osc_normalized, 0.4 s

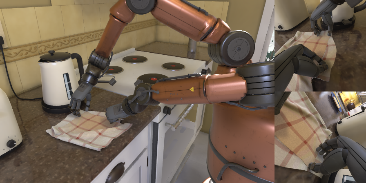R 274 -633 933, 1 -12 -99, 100 0 1, 33, tips 13 17 104, 18 62 105, 3 62 106, -10 60 103. L 231 -505 924, -44 -39 -81, -69 72 3, 0, tips 15 -35 103, 14 -44 104, 5 -37 55, -8 -35 49. Camera 740 -80 1353, -76 -48 -43, -53 85 0

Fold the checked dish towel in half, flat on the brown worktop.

[-0.076, 0.129, 0.044, 0.002, 0.100, -0.002, 0.01, 0.000, 0.000, 0.000, 0.000, 0.000, 0.000, 0.000, 0.000, 0.000, 0.000, 0.018, -0.006, 0.000, 0.000, 0.000, 0.000, 0.000, 0.000, 1.00, -0.006, -0.012, -0.005, 0.000, 0.014, 0.000, 0.000, -0.004, 0.012, 0.000, 0.001, 0.016]
